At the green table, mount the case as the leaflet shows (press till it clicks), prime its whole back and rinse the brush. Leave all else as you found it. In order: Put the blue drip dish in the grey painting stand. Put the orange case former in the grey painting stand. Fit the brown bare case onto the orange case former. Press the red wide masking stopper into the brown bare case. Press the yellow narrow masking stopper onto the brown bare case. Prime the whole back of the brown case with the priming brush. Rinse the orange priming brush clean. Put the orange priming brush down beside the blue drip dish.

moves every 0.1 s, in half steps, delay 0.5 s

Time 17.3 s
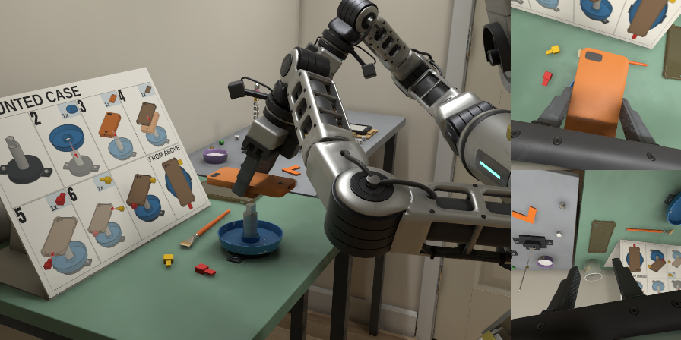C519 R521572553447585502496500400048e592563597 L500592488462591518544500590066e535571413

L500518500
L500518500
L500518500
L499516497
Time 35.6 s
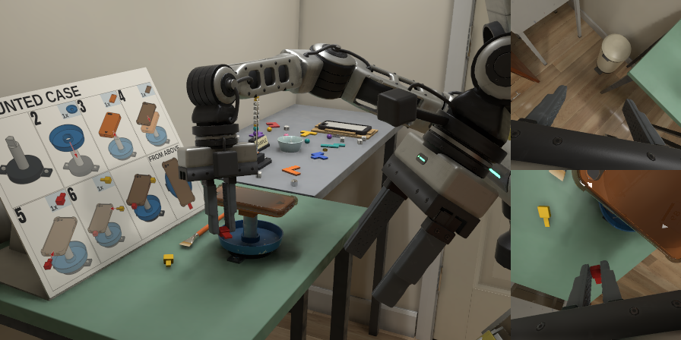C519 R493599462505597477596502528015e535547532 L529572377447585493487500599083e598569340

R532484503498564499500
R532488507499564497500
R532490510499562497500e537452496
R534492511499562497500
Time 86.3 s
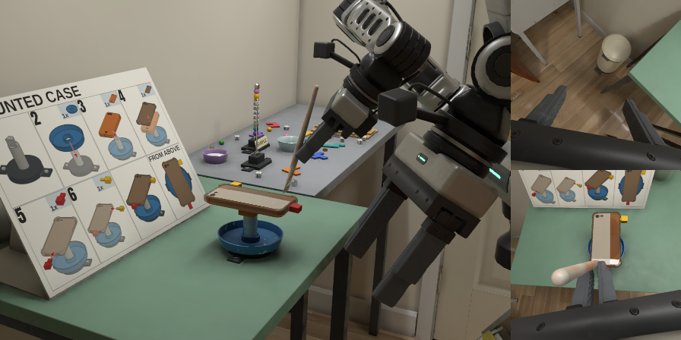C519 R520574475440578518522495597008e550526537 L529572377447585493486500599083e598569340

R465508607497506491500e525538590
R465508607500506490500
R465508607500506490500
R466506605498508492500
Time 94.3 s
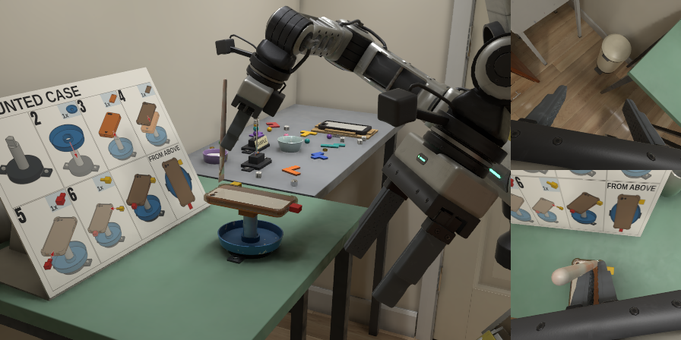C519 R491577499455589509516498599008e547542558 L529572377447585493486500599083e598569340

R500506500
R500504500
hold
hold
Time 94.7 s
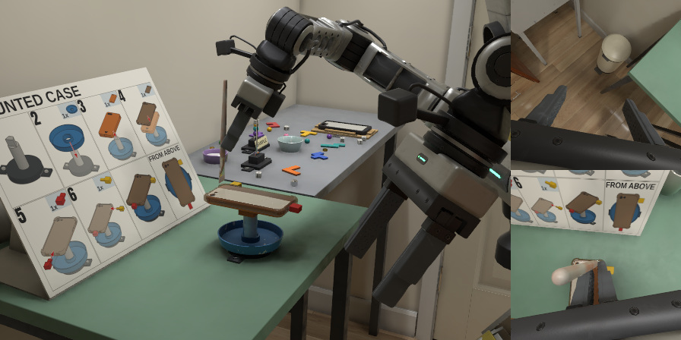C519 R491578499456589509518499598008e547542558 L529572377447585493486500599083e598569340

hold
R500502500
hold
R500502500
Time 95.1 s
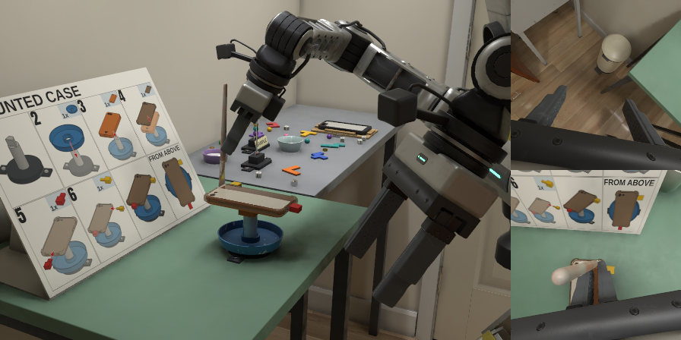C519 R491579499456589510520499598008e546542558 L529572377447585493486500599083e598569340

hold
hold
R501502498e504494501
R504502498
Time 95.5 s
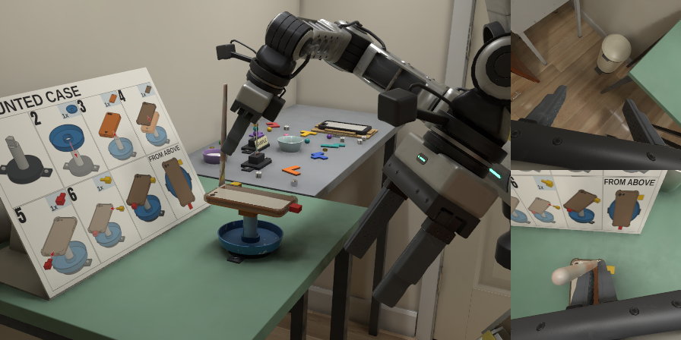C519 R491580499455589510520499598008e546542558 L529572377447585493486500599083e598569340

R509502497
R513502495
R515502493
R516502491
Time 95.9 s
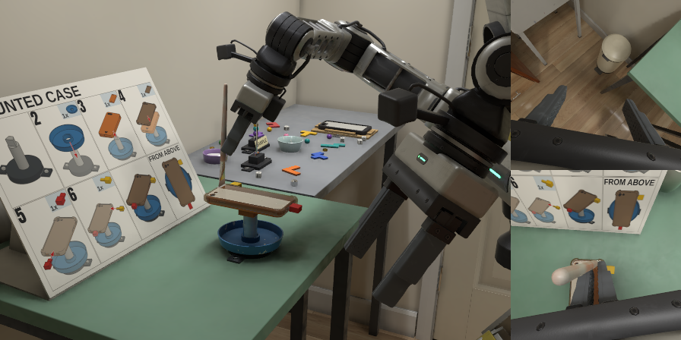C519 R491580499455589510520499598008e546542558 L529572377447585493486500599083e598569340

R516502491
R516502491
R515502493
R515502493
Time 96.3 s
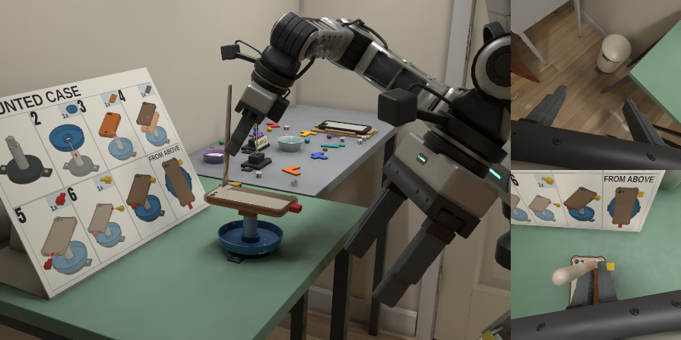C519 R493580498455589510520499598008e547541558 L529572377447585493486500599083e598570340

R516502491
R516502491
R517502493
R515502493
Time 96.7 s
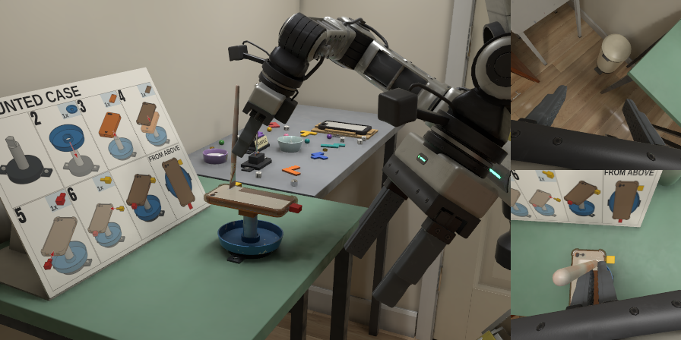C519 R496580497455589510520499598008e547540557 L529572377447585493486500599083e598570340

R515502493
R515502493
R515502493
R515502493
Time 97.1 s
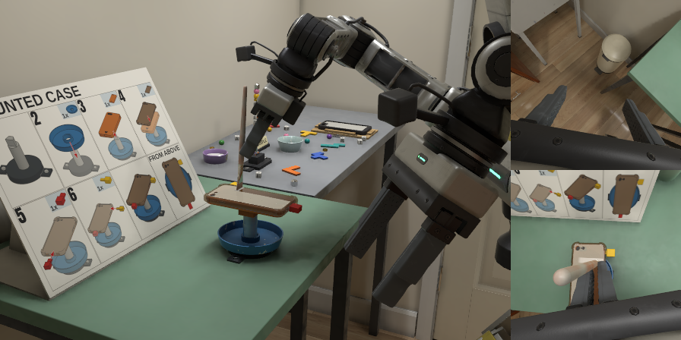C519 R500580495455589510520499598008e547540557 L529572377447585493486500599083e598570340

R516502491
R515502493
R515502493
R516502491
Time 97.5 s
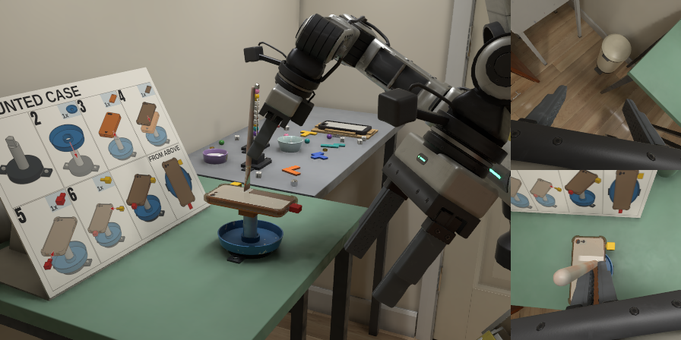C519 R503580494455589510520499598008e548539557 L529572377447585493486500599083e598570340

R516502491
R515502493
R515502493
R517502493
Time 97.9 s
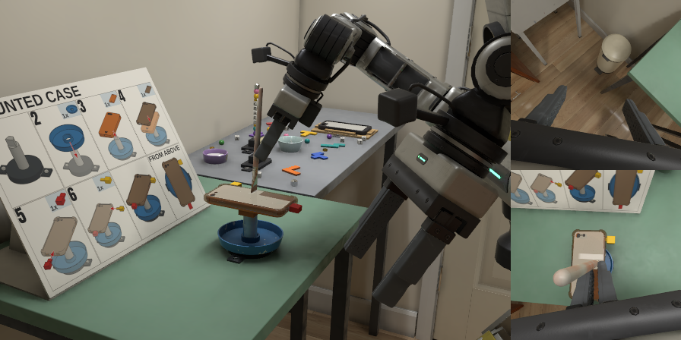C519 R505580492455589511520498598008e548538556 L529572377447585493486500599083e598570340

R517502493
R515502493
R515502493
R516502491
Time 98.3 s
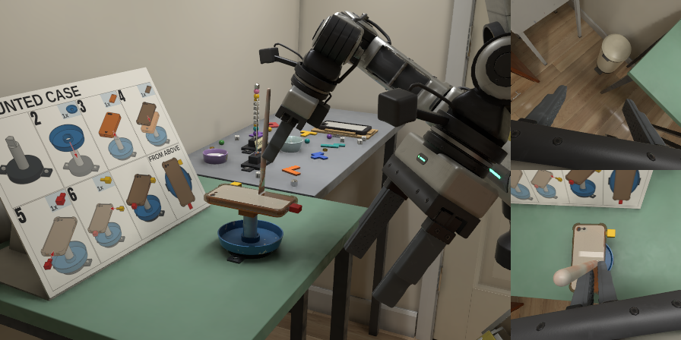C519 R508580491455589511520499598008e548538555 L529572377447585493486500599083e598570340

R516502491
R515502493
R515502493
R515502493
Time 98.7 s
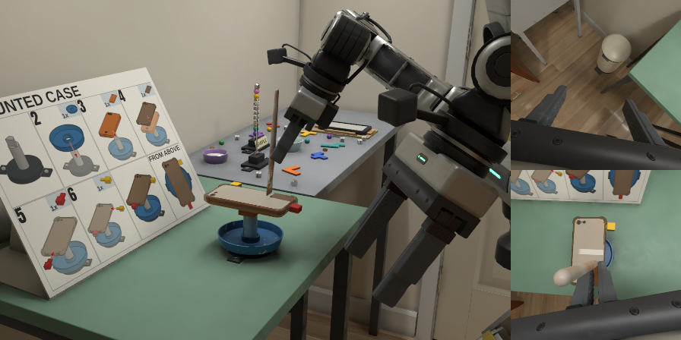C519 R512580489455589511520498598008e548537555 L529572377447585493486500599083e598569340

R516502491
R516502491
R516502491
R515502493e504492498
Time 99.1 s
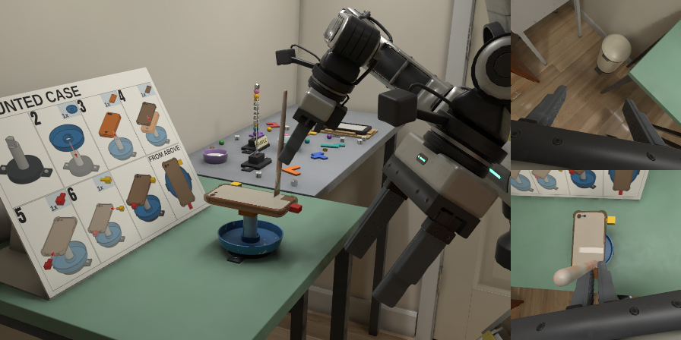C519 R515580488455589511520498598008e548536554 L529572377447585493486500599083e598570340

R515502493
R515502493
hold
R504500498
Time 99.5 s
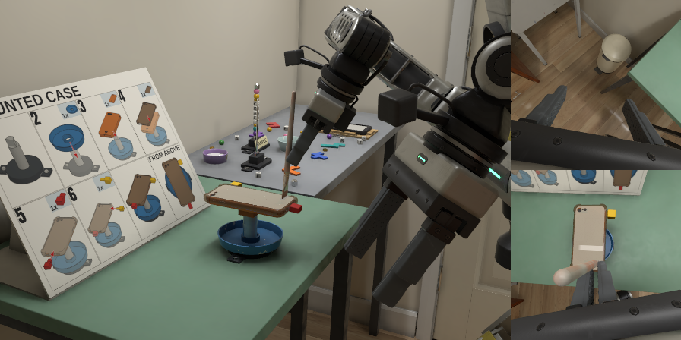C519 R518580486455589511520498598008e548535552 L529572377447585493486500599083e598570340

R499490497
R497480491
R491476477
R487478467
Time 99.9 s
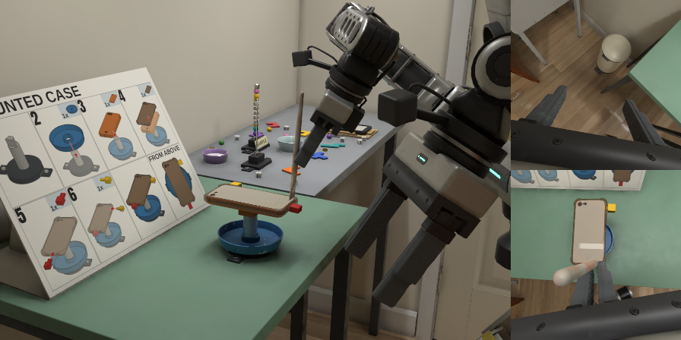C519 R521580485455589511520498598008e549533551 L529572377447585493487500599083e598569340

R487482467
R488486472
hold
R497498493
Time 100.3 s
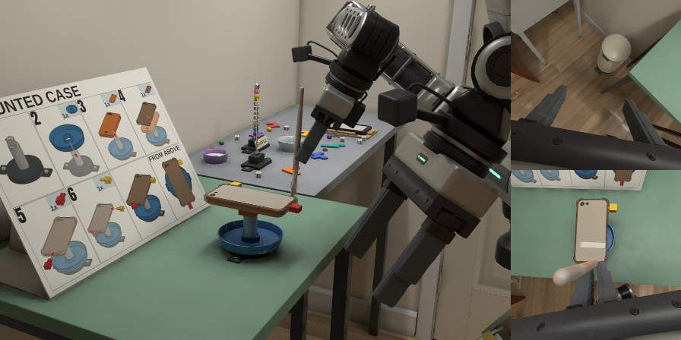C519 R521577483456589510520499598008e549533550 L529572377447585493486500599083e598569340

hold
R500500500
R499498504
R493486517
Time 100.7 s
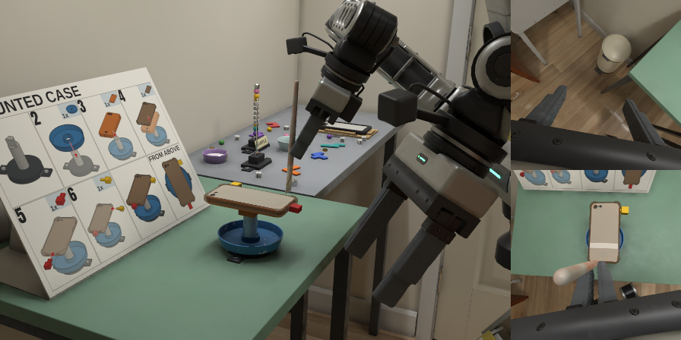C519 R518574477456589511520498598008e547531543 L529572377447585493486500599083e598569340

R485474536500504500500
R472480566499508502500
R461492592501512503500e520516570
R455500605502512501500e522522574
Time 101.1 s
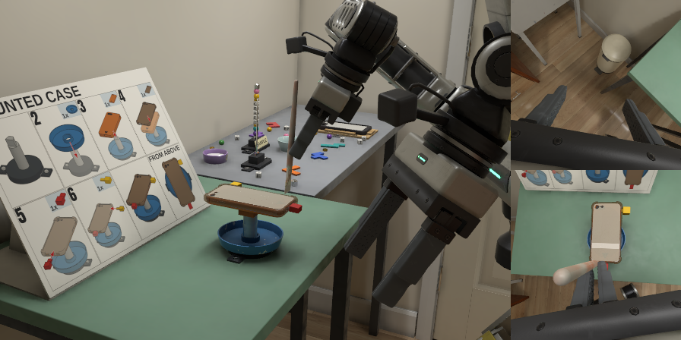C519 R518573477456589510520499598008e547531543 L529572377447585493487500599083e598569340

R453500604502512501500e523526569
R450500601502510501500e523528562
R448500600502508501500
R442502598502506501500
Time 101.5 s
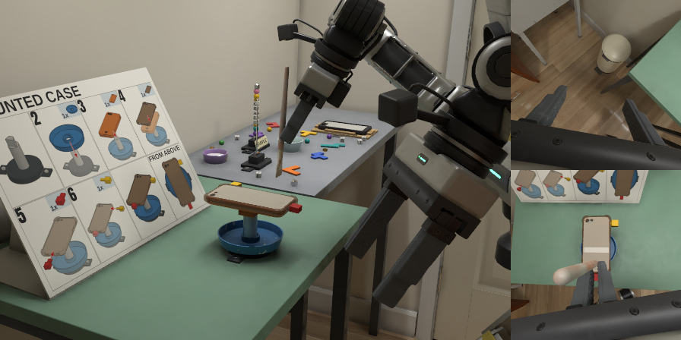C519 R514570487455589512524499597008e549531549 L529572377447585493486500599083e598569340

R439504596502506501500
R436506592501504503500
R433506590502500504500
R430506588
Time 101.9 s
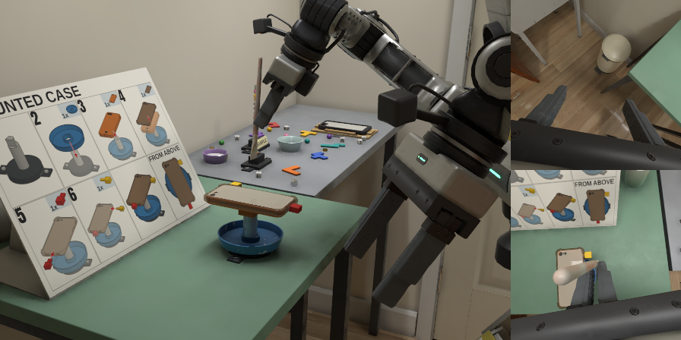C519 R502570512456588516532499595008e555539567 L529572377447585493487500599083e598569340

R427506585
R426506583501498503500e496510502
R426506583502496504500
R426506583
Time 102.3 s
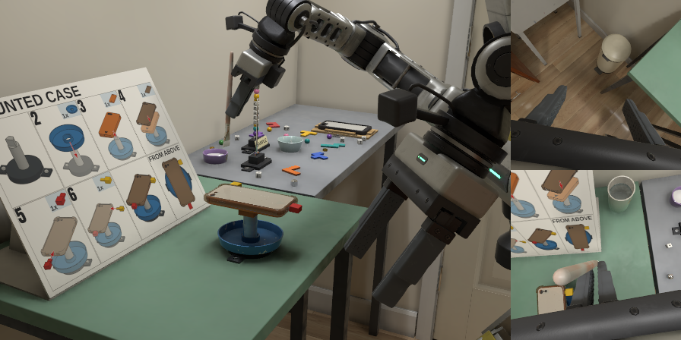C519 R490571530456588517534499594008e557544573 L529572377447585493487500599083e598569340

R428510577503498502500
R448522554
R471532528501498503500
R489522509
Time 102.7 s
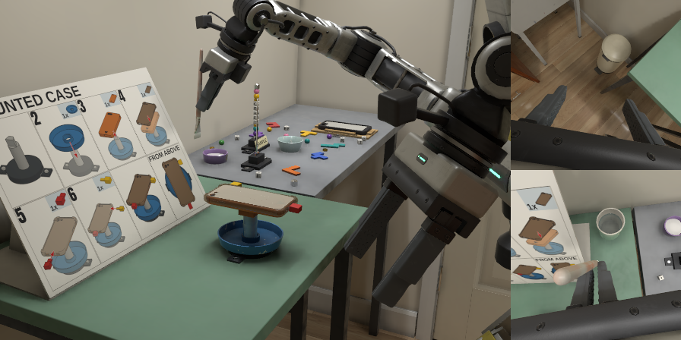C519 R474572549454587517533498594008e557548575 L529572377447585493487500599083e598569340

R497508501
R499500497
hold
hold
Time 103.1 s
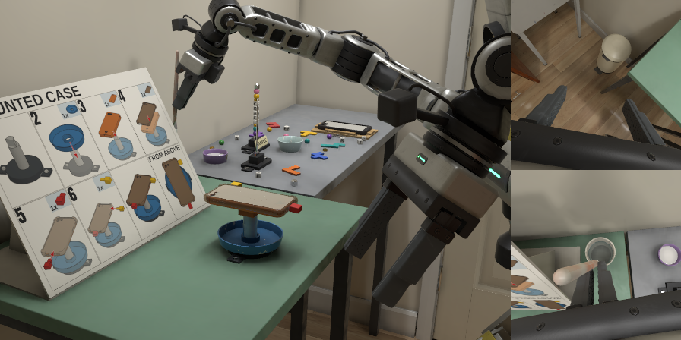C519 R462576563454587518532497595008e553550572 L529572377447585493486500599083e598569340

hold
hold
R499498497
hold
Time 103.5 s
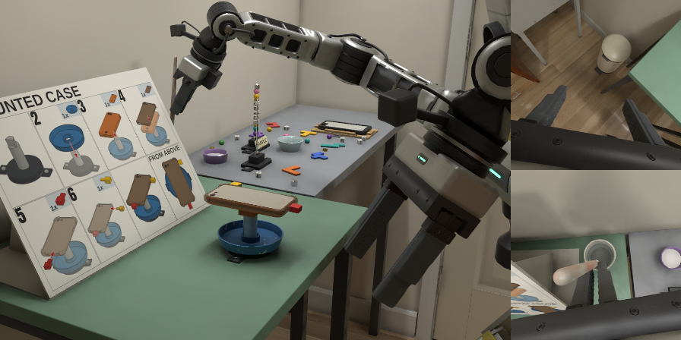C519 R461578564453586518531498595008e553552573 L529572377447585493486500599083e598569340

hold
hold
R489516509
R479534517
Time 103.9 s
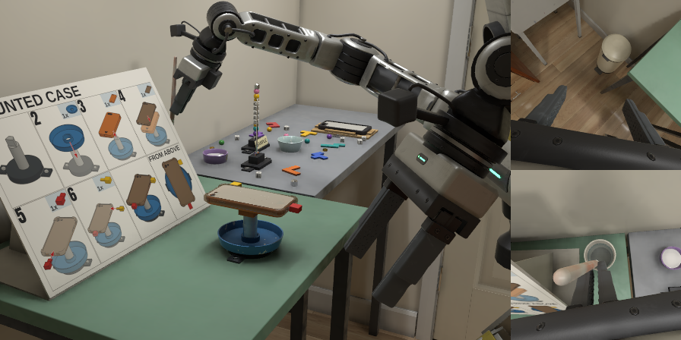C519 R461578563453586518531498595008e553552573 L529572377447585493486500599083e598569340

R481550514
R491554506
R502556501
R506554502
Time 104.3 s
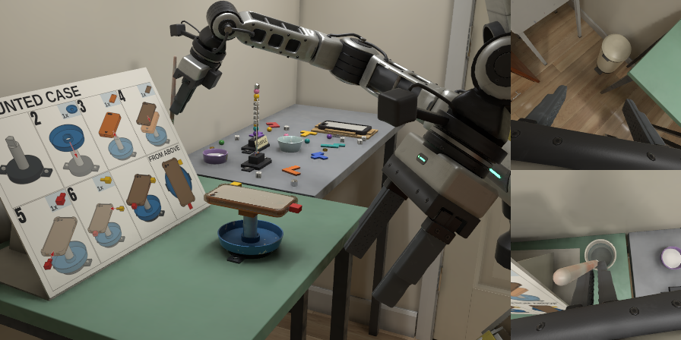C519 R460578563453586518531498595008e553552573 L529572377447585493486500599083e598569340

R504536515
R497516525
R484506513
R471502492
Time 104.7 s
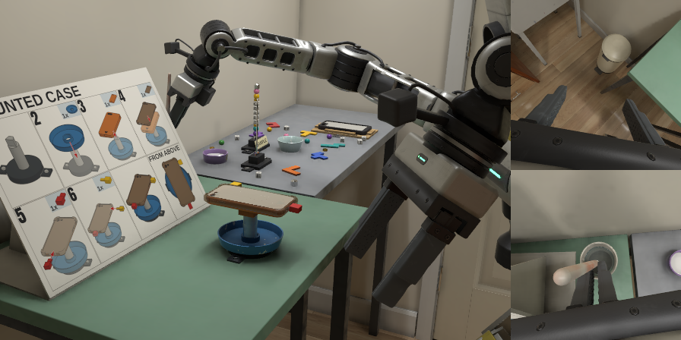C519 R457589566453586518531498595008e551556573 L529572377447585493487500599083e598569340

R482498473
R504498469
R524498483
R532500503
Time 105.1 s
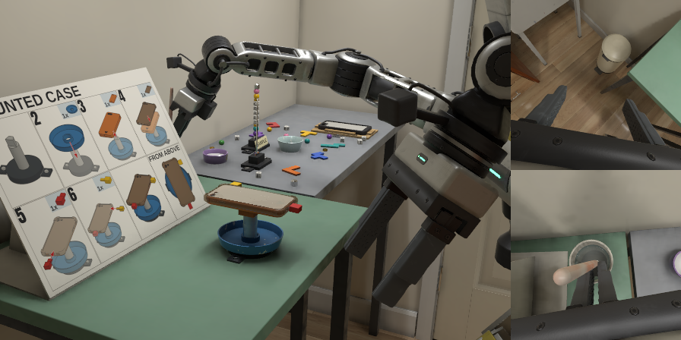C519 R457595569453586518531498595008e553559576 L529572377447585493487500599083e598569340

R520500524
R499500533
R478502521
R468500500
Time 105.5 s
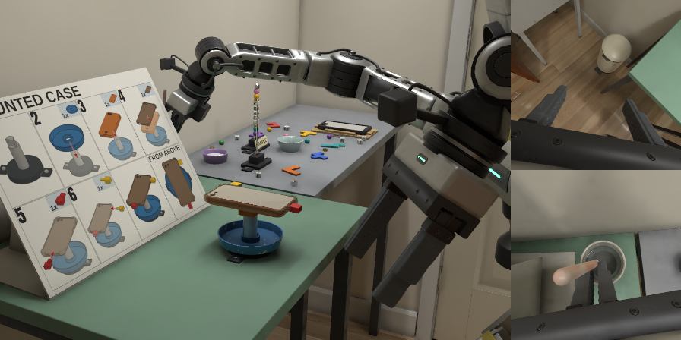C519 R456595564453586518531497595008e551559574 L529572377447585493486500599083e598569340

R478498475e478490475
R497500466
R520500478
R533500498
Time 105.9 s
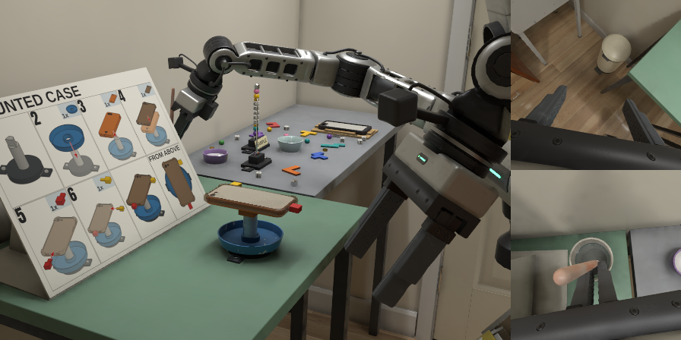C519 R457595569453587517531498595008e552559575 L529572377447585493487500599083e598569340

R524498521
R504500532
R481502524
R469502506
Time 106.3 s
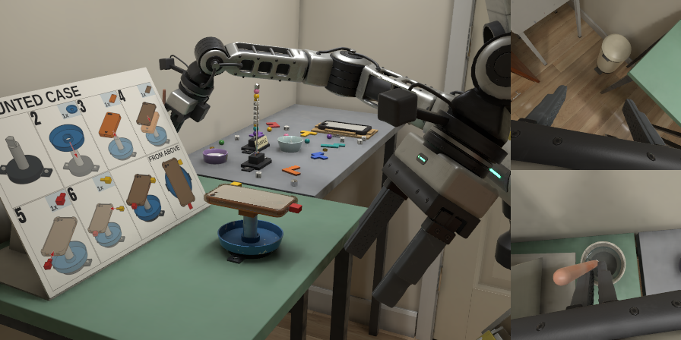C519 R456595564453586518531497595008e551558573 L529572377447585493486500599083e598569340

R474500482
R493498468
R515498474
R531500490
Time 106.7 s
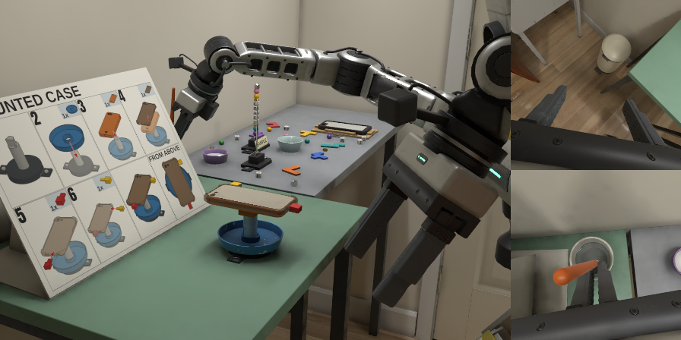C519 R457595569453587517531498595008e553559576 L529572377447585493487500599083e598569340

R527500517
R512500532
R486500527
R470502511
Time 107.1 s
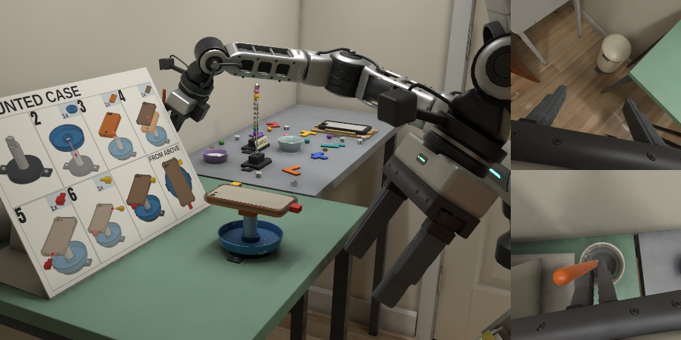C519 R455595564453586518531497595008e549558572 L529572377447585493486500599083e598569340

R471500485
R486498471
R509500472
R527498485
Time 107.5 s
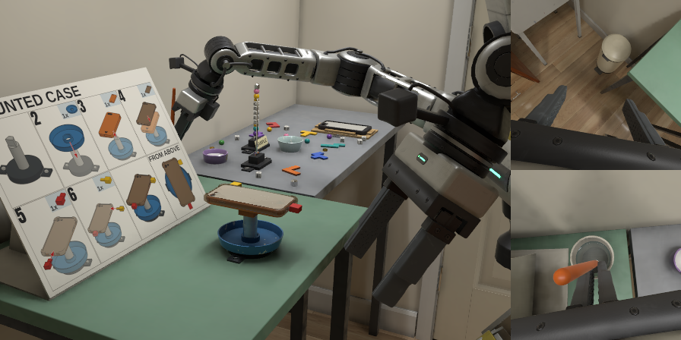C519 R459595568453586518531498595008e554559577 L529572377447585493487500599083e598569340

R522486503
R504474515
R494458513
R493446507
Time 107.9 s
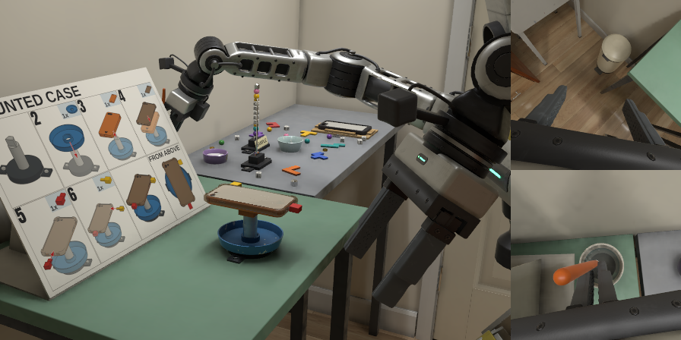C519 R454595565453586518531498595008e549559572 L529572377447585493486500599083e598569340

R496442502
R499450502
R500470500
R500490500
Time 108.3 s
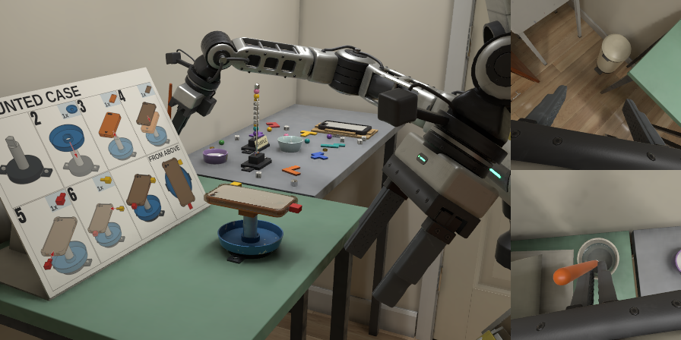C519 R457590566453587517531498595008e551557574 L529572377447585493486500599083e598569340

hold
hold
R515490496494506498500
R536480493486514495500e518486512
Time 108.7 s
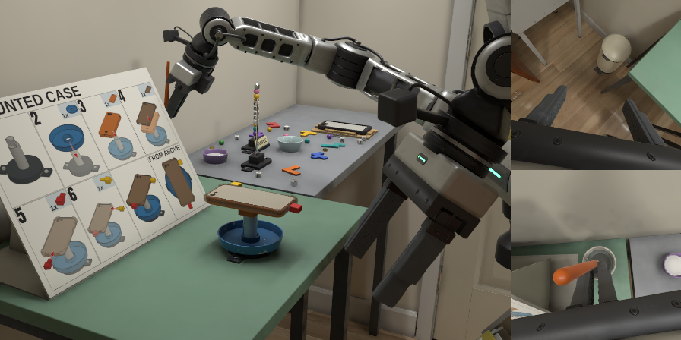C519 R457580566453586517531498595008e550553571 L529572377447585493486500599083e598569340

R565486487471526492500e533490530
R587500482462538488500
R594508477456542487500
R588510471454542485500
